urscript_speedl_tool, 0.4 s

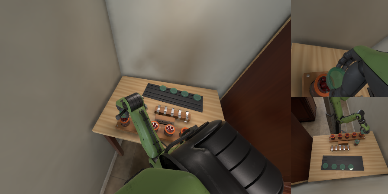R -128 561 343, 1 100 0, -64 1 76, 52, tips 15 12 124, 24 79 125, 7 80 125, -10 42 56. Base. Camera 698, 0 77 64, 100 0 0

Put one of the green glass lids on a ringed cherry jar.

speedl(in_tool([0.019, -0.007, 0.046, 0.01, 0.00, -0.05]), a=5)
rq_move(156)
set_thumb([0.000, 0.000, 0.000])
set_index([0.000, 0.000, 0.000])
set_middle([0.000, 0.000, 0.000])
set_ring([0.000, 0.000, 0.000])
set_base([0.000, 0.000, 0.000])
